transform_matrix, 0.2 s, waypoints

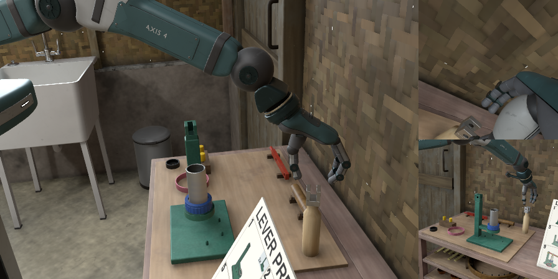R 836 -57 197, 0 0 -100, 100 -9 0, 48, tips 15 16 124, 24 79 125, 7 79 126. Base. Camera 761 -727 584, -16 89 -42, 99 15 -7
matrix: 0.090 0.996 0.002 0.836 0.996 -0.090 -0.002 -0.057 -0.002 0.002 -1.000 0.197; gripper: 0.048; thumb: 0.015 0.016 0.124; index: 0.024 0.079 0.125; middle: 0.007 0.079 0.126
base: 0.000 0.000 0.000

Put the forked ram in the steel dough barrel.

matrix: 0.090 0.996 0.003 0.836 0.996 -0.090 0.000 -0.057 0.000 0.003 -1.000 0.178; thumb: 0.015 0.015 0.124; middle: 0.007 0.078 0.125
